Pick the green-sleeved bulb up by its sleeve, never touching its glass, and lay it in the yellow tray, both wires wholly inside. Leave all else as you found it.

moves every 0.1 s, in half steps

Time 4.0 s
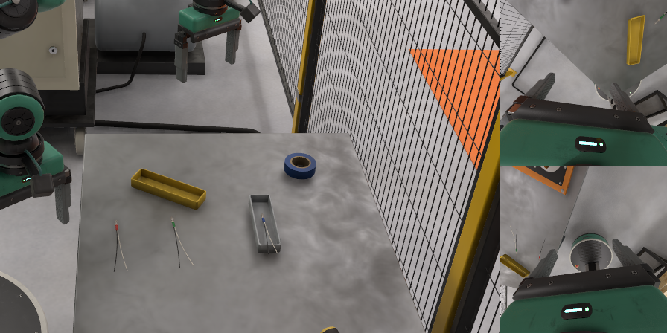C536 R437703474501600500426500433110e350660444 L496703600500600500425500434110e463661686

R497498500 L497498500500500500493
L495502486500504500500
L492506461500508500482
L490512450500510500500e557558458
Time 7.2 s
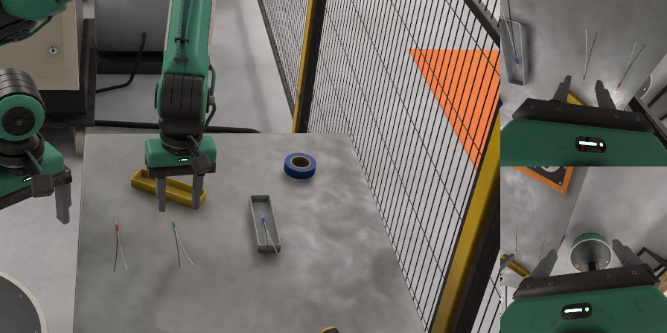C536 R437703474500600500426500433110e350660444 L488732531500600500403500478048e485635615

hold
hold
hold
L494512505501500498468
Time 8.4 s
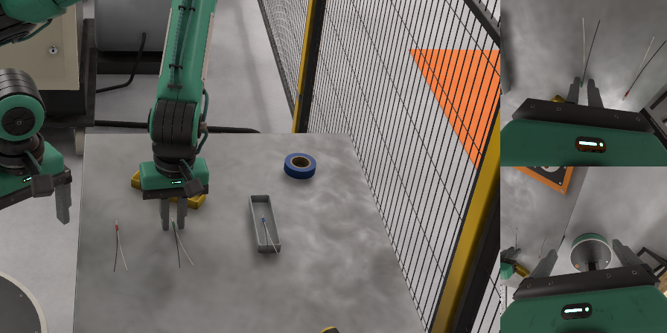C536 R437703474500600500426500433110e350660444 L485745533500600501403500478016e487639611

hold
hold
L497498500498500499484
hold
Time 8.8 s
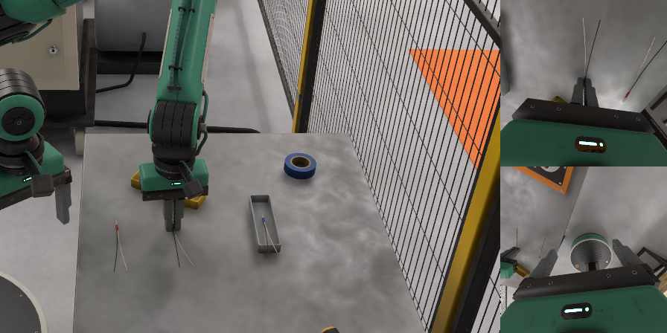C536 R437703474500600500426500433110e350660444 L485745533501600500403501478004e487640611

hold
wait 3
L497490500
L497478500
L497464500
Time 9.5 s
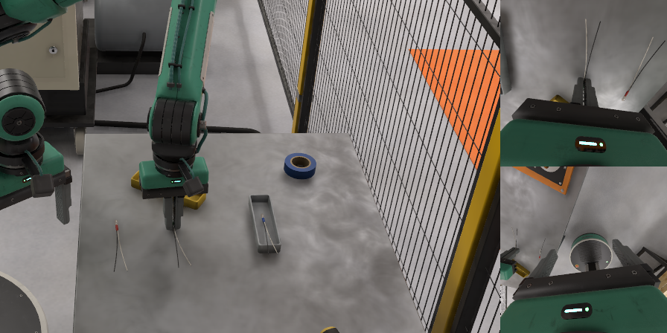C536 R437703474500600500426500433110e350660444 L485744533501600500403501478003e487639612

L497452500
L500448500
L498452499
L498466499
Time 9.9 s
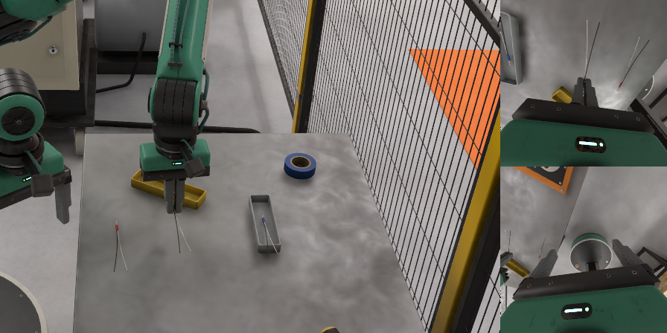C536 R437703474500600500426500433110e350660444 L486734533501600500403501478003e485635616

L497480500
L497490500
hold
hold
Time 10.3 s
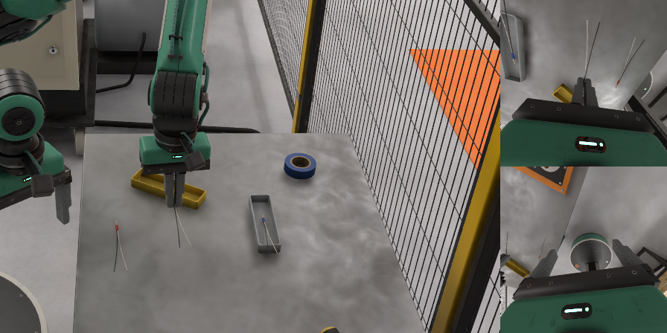C536 R437703474500600500426500433110e350660444 L485732533501600500403501478003e485635616

L492490514500486500500
L486484529500474500500
L478482546500460500500
L471484558500452500500
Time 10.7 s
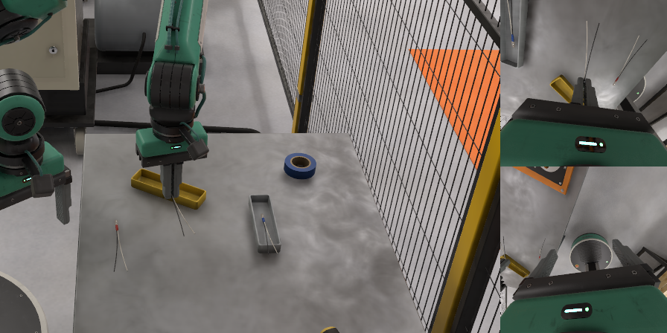C536 R437703474500600500426500433110e350660444 L483729538501600500408500462003e483632622

L469488564500448500500
L468496566502446501500
L468504566502446501500
L470510563502448501500
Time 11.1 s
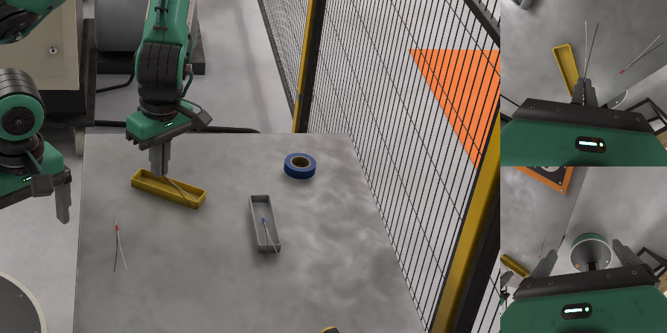C536 R437703474500600500426500433110e350660444 L477729552500600500429500430003e479630634

L474514551500456500500
L480516540500464500500e497506528
L485514526500474500500
L490512517502482501500
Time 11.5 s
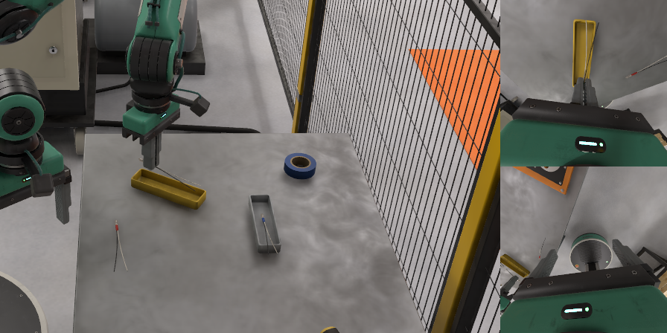C536 R437703474500600500426500433110e350660444 L473732561500600500450500413003e477630641

L494506508
L495502504500496500500
hold
hold
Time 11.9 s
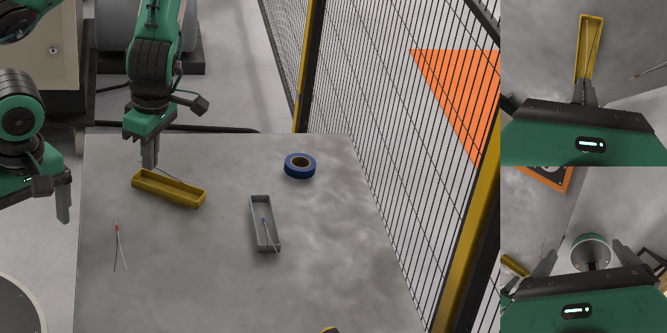C536 R437703474500600500426500433110e350660444 L473734562500600500455500411003e477630641

hold
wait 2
L499508502
L500516503
L500518500
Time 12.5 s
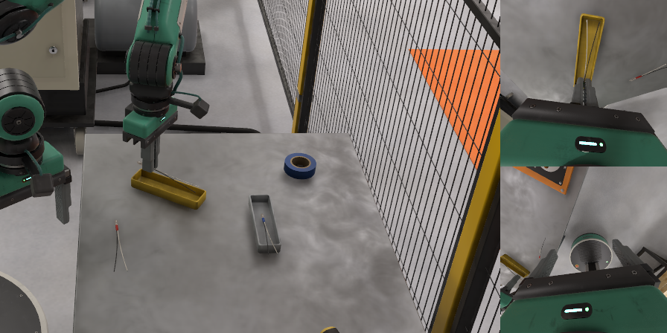C536 R437703474500600500426500433110e350660444 L473736562500600500454500411003e478631640

L498516499
L498516499
L500516500
L500514500
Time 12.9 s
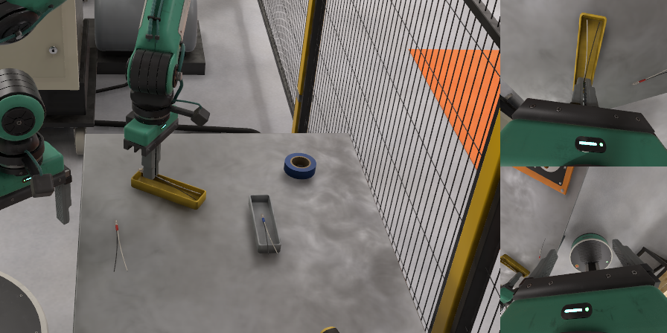C536 R437703474500600500426500433110e350660444 L474739562500600500454500411003e479632638

L499514502
L497514500
L496514502
L496512502
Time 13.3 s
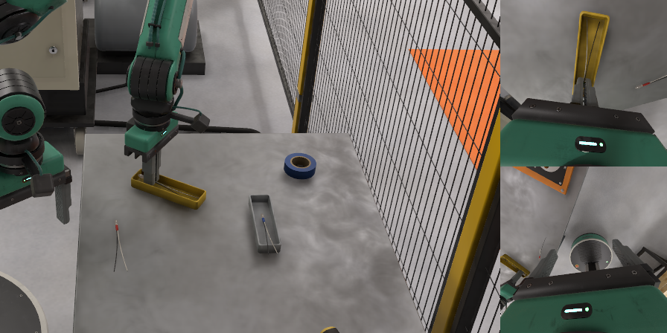C536 R437703474500600500426500433110e350660444 L474743562500600500455500411003e481633636

L497510500
hold
L497500500
hold
hold
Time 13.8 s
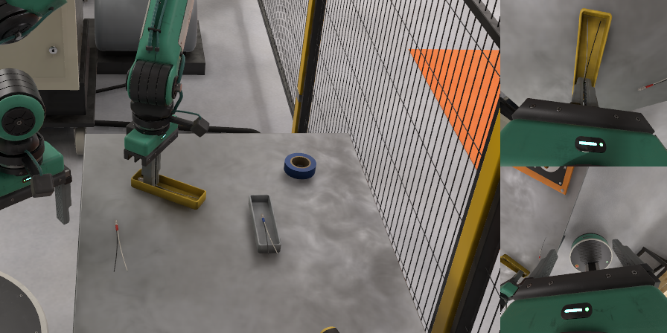C536 R437703474500600500426500433110e350660444 L474744562500600500455500411003e481633636

hold
L497498500500500500510
L497498500500500500506
hold
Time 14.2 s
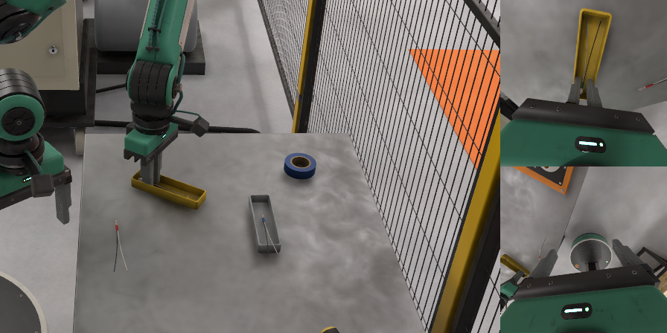C536 R437703474500600500426500433110e350660444 L474744562500600500455500411008e481634636

hold
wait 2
L497494500
L497486500
L498470499
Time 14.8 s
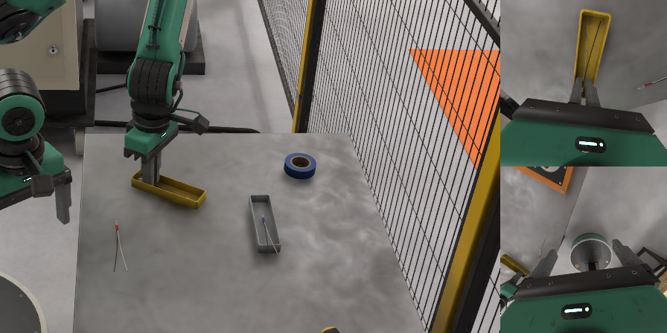C536 R437703474500600500426500433110e350660444 L473743562500600500455500411008e481633636

L498450499
L498430499
L497416500
L497412500501500498540
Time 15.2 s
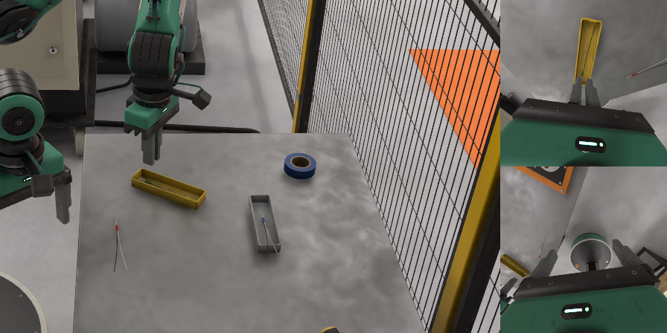C536 R437703474500600500426500433110e350660444 L473728562500600500454500411008e476630643

L498418499501500498540
L498426499500500500540
L498440499500500500540
L497456500500500500540
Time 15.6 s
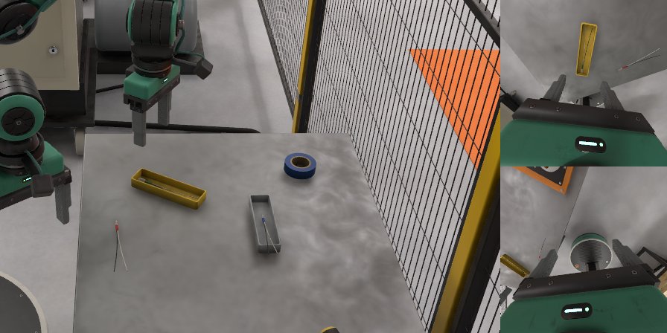C536 R437703474500600500426500433110e350660444 L473714562500600500454500411079e472627649

L498470499500500500540
L497484500500500500521
hold
L497498500
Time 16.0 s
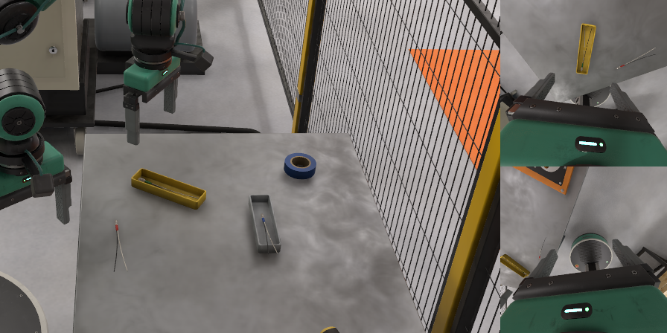C536 R437703474500600500426500433110e350660444 L473712562500600500454500411110e471626650

hold
hold
hold
hold
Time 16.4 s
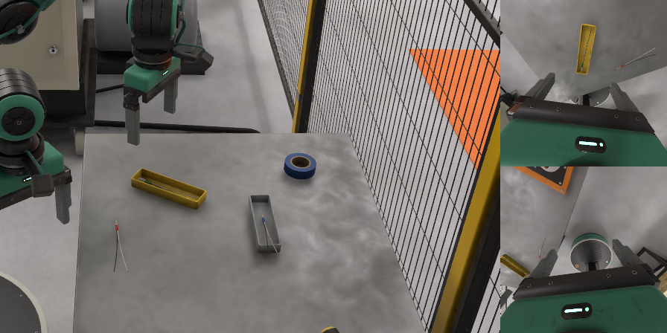C536 R437703474500600500426500433110e350660444 L473712562500600500454500411110e471626650

hold
hold
hold
hold
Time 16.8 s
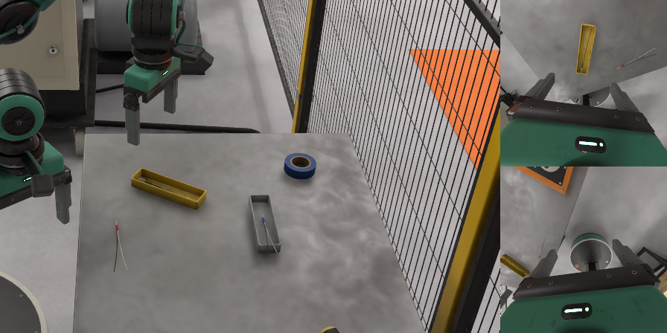C536 R437703474500600500426500433110e350660444 L473712562500600500454500411110e471626650

done
